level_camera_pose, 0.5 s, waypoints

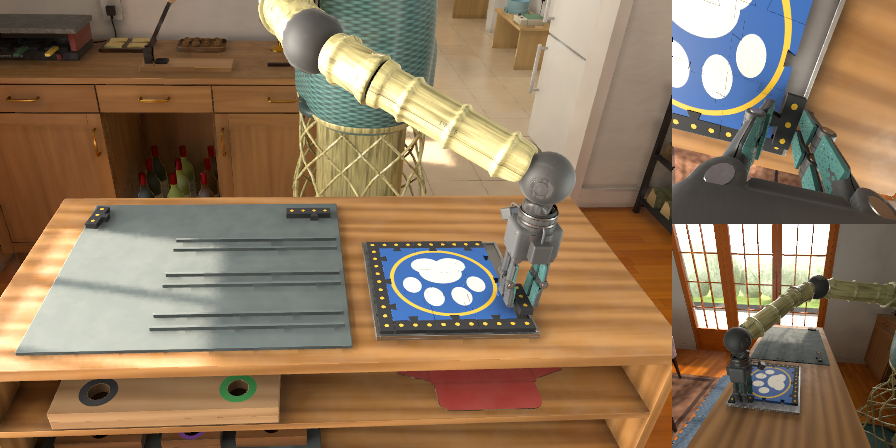R 351 674 852, 0 100 0, 100 0 6, 33. Base. Camera 725, 1 53 85, 100 -2 0
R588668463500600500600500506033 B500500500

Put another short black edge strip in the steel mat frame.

R587669463500600500600500506024
